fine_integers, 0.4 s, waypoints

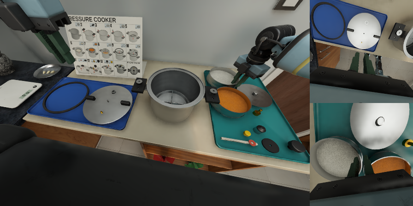R 640 -322 61, 1 -1 -100, -87 -50 0, 16. L 396 296 270, 0 0 -100, 0 -100 0, 14. Base. Camera 179 13 421, 59 11 -80, 18 -98 0
63991,-32223,6141,27126,-15756,167,1582,39607,29644,26998,-31395,-23,52,1412,0,0,0

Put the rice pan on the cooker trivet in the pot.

64006,-32180,4831,27134,-15750,176,1582,39619,29645,26988,-31383,-24,41,1412,-9,22,1
